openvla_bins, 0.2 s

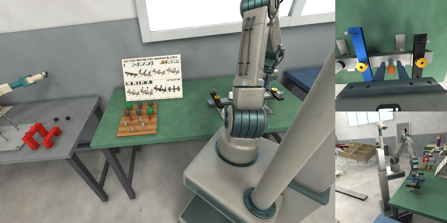R 540 -123 908, 9 77 63, 99 -14 2, 32. Base. Camera 1451, -9 -77 -63

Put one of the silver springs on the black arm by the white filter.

124 112 115 128 128 128 74 128 128 128
